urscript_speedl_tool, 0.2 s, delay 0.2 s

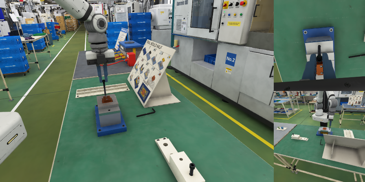R -154 244 692, 1 100 -1, 97 -1 26, 12. Base. Camera 405, -2 40 91, 100 4 0

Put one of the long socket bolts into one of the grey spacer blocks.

speedl(in_tool([0.001, -0.001, 0.025, 0.00, 0.00, 0.00]), a=5)
rq_move(255)
set_base([0.000, 0.000, 0.00])
